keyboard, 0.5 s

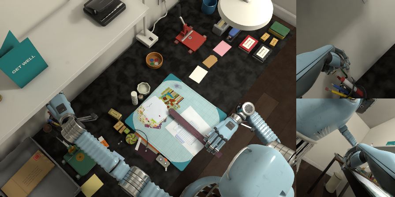R 290 1196 261, -45 79 -43, -56 -62 -55, 8, tips 16 78 126, 24 101 127, 6 104 127, -11 102 123, -28 104 106. L -381 1042 427, -14 98 16, 57 21 -79, 0, tips 17 -86 124, 26 -100 127, 7 -100 127, -9 -65 58, -22 -63 51. Camera 1958, -1 92 40, 100 1 0

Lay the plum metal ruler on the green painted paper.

R> r1 s1 z7 thumb 0 -3 0 index 0 2 0 middle 0 1 0 L> a8 f18 s6
